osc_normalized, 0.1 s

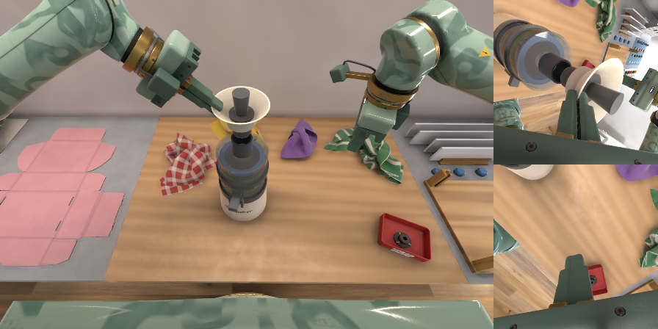R 414 -228 313, 1 0 -100, 90 -45 0, 0. L 440 59 396, 1 -70 -72, 0 -72 70, 1. Base. Head 0 54. Camera 115 0 662, 58 0 -81, 0 -100 0

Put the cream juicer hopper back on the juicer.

[0.000, 0.000, 0.000, 0.000, 0.000, 0.000, 0.99, -0.005, 0.005, -0.033, 0.000, 0.000, 0.000, 0.99, 0.000, 0.000, 0.000, 0.000, 0.000]
